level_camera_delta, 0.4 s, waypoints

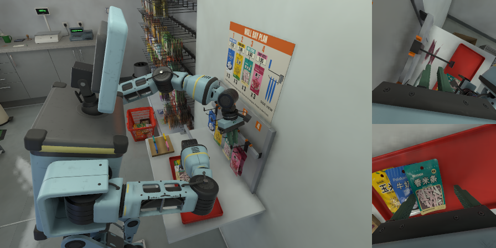R 15 841 679, 0 100 1, 21 1 -98, 96. L 214 603 678, 19 96 -23, -86 5 -51, 17. Base. Camera 1674, 0 59 80, 100 0 0

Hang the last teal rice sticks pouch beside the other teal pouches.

R509484496500500500460 L500500500 B500500500
